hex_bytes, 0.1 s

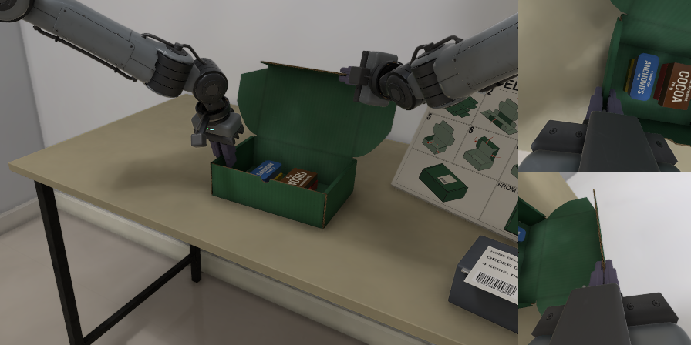R 187 262 963, -35 19 92, 14 -96 25, 6. L -64 456 961, 16 94 30, 88 0 -48, 13. Base. Camera 522, 1 45 89, 100 -2 0

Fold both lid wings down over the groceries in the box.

7CD7A382C71680D705FF1800800800800800800FFF800800800
